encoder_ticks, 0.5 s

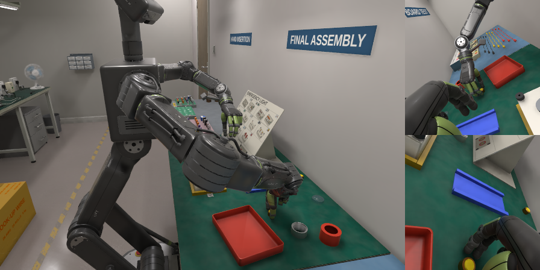R joints 63 64 -92 92 112 -39 -61, 440 -274 17, 0 0 -100, 36 93 0, 31, tips 15 24 124, 24 69 125, 7 70 125, -9 40 65, -21 39 59. L joints 86 53 -104 114 127 -30 -49, 382 55 176, -7 -34 -94, -14 93 -33, 61, tips 15 -9 125, 23 -85 126, 6 -84 125, -10 -40 66, -22 -39 60. Torso joints 459. Base. Camera 93 -901 564, 17 92 -37, 98 -18 -1
2765,2775,1001,3091,3321,1601,1356,31,15,24,124,24,69,125,7,70,125,-9,40,65,-21,39,59,3029,2655,868,3348,3493,1705,1490,61,15,-9,125,23,-85,126,6,-84,125,-10,-40,66,-22,-39,60,459,0,0,2048

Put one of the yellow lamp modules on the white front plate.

2763,2774,1001,3090,3322,1602,1355,18,15,29,124,24,60,125,7,62,125,-9,40,66,-21,39,59,3029,2655,868,3348,3493,1705,1490,61,15,-9,125,23,-85,125,6,-84,125,-10,-40,66,-21,-39,60,459,0,0,2048
